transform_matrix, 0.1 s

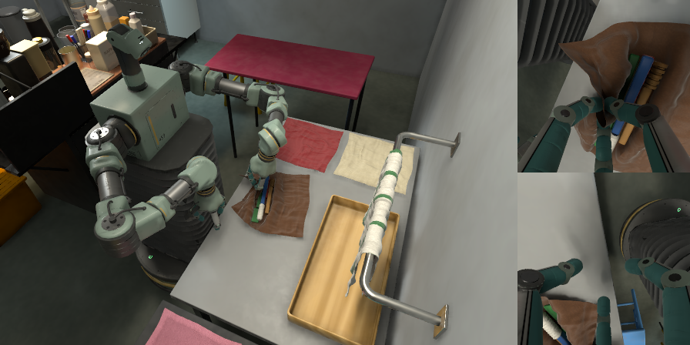R 377 -196 834, 0 0 -100, -76 65 1, 59, tips 0 -38 147, 33 19 147, -33 19 147. L 455 -3 843, -26 -5 -97, 48 86 -17, 2, tips 0 8 147, 6 -4 147, -10 -5 147. Base. Camera 828 -723 1769, -31 61 -73, 91 41 -4
right matrix: -0.648 -0.762 -0.005 0.377 -0.762 0.648 0.003 -0.196 0.001 0.005 -1.000 0.834; gripper: 0.059; thumb: 0.000 -0.038 0.147; index: 0.033 0.019 0.147; middle: -0.033 0.019 0.147
left matrix: -0.840 0.478 -0.256 0.455 0.506 0.861 -0.054 -0.003 0.194 -0.175 -0.965 0.843; gripper: 0.002; thumb: 0.000 0.008 0.147; index: 0.006 -0.004 0.147; middle: -0.010 -0.005 0.147
base: 0.000 0.000 0.000

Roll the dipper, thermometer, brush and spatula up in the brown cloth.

right matrix: -0.648 -0.762 -0.004 0.377 -0.762 0.648 0.003 -0.196 0.000 0.005 -1.000 0.834
left matrix: -0.841 0.478 -0.253 0.476 0.506 0.861 -0.055 -0.006 0.191 -0.174 -0.966 0.843; gripper: 0.000; thumb: 0.000 -0.002 0.141; index: -0.010 0.005 0.137; middle: 0.004 0.003 0.138
base: -0.014 0.001 0.000
